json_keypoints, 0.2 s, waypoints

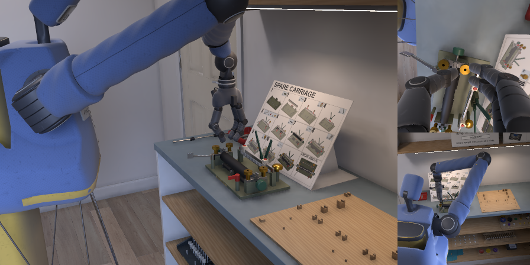R 631 -7 114, 0 1 -100, 93 36 1, 21, tips 0 -23 176, 15 20 178, -15 22 178. Base. Camera 323 -1454 597, 13 94 -30, 99 -15 -5
{"arm": {"points": [631.0, -8.4, 234.1, 612.2, -14.9, 113.9, 650.5, 0.0, 114.2], "thumb": [0.0, -22.8, 175.8], "index": [15.2, 19.9, 177.6], "middle": [-15.2, 21.7, 178.2]}, "base": [0.0, 0.0, 0.000]}

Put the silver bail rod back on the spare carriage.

{"arm": {"points": [631.3, -8.5, 238.3, 609.9, -15.8, 118.2, 653.2, 1.1, 118.5], "thumb": [0.0, -24.6, 176.3], "index": [15.2, 23.3, 178.0], "middle": [-15.2, 24.0, 178.2]}}
